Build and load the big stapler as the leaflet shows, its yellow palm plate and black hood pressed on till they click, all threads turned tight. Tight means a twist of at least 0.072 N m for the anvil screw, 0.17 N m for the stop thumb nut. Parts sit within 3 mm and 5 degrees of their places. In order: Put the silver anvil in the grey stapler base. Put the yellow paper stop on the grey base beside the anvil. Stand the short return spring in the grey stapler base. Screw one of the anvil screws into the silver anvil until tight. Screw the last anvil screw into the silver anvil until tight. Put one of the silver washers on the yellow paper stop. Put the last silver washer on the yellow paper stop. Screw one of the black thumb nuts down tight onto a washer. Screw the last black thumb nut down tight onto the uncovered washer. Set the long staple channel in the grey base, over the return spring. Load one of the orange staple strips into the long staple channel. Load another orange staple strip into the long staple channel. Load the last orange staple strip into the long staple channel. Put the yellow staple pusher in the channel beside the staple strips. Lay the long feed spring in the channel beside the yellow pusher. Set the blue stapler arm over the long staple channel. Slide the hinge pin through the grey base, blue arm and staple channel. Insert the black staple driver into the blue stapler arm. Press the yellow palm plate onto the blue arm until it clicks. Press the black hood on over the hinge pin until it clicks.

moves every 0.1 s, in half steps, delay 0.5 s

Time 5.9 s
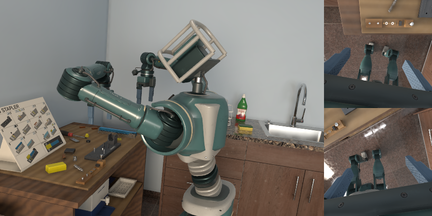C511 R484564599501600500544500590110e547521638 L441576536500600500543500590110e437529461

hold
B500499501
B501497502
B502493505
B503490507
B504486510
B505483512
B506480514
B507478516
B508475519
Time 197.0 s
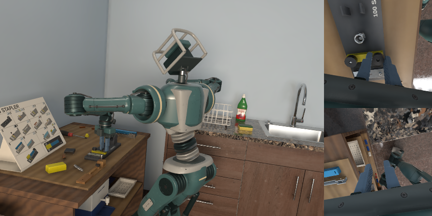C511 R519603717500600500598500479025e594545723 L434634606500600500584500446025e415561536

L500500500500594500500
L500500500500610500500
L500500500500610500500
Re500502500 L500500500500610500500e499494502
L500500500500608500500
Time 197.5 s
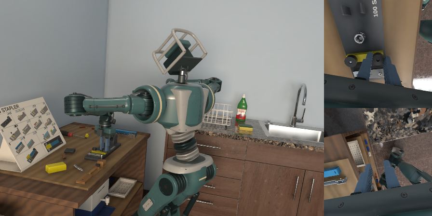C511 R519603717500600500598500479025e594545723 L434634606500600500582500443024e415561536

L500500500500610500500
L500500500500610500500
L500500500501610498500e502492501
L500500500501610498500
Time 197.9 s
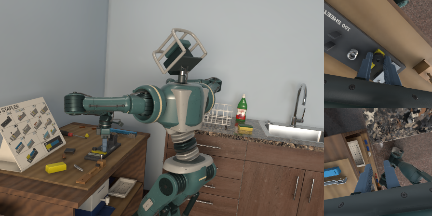C511 R519603717500600500598500479025e594545723 L434634606500600499514499401024e415560537

L500500500500610500500
L500500500500610500500
L500500500501610498500e502492501
L500500500501610498500
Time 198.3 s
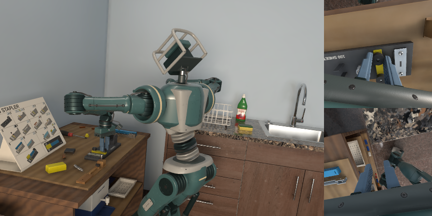C511 R519603717500600500598500479025e594545723 L434634606500600499437499423024e415560537

L500500500501608498500
L500500500501608498500
L500500500500610500500e499494504
L500500500500610500500
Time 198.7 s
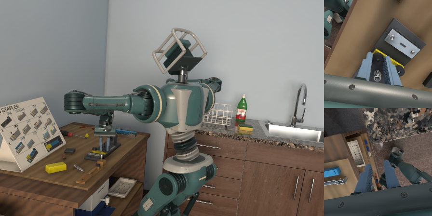C511 R519604717500600500598500479025e594545723 L433634606500600499400500495024e414559537

L500500500500610500500
L501500498500610500500
L501500498500612500500e500492503
L501500498498610499500
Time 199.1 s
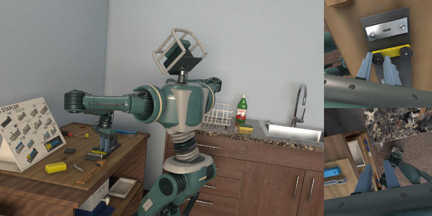C511 R519603717500600500598500479025e594545723 L433635606500600500429500570024e415558537

L501500498498610499500
L501500498500610500500
L501500498500610500500e499490504
L501500498498610499500
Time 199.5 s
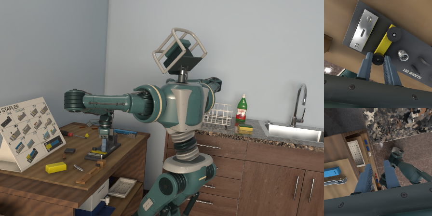C511 R519604717500600500598500479025e594545723 L433635606499600500504500600024e414557538

L501500498498610499500
L501500498498604499500
L501500498500564500500
L501500498500524500510
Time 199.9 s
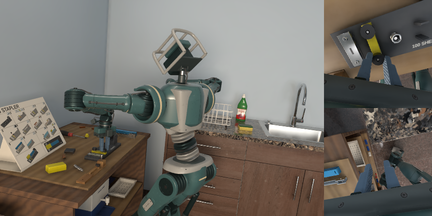C511 R519603717500600500598500479025e594545723 L433635606499600500576501565024e414556538

L501500498498504499507
hold
hold
hold
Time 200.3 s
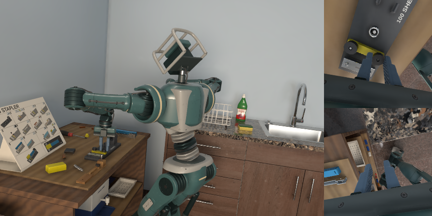C511 R519603717500600500598500479025e594545723 L433635606499600499600501494024e414555539

hold
L500500500502454501500
L500500500502408501500e502502497
L500500500500392500500
L499500502500390500500
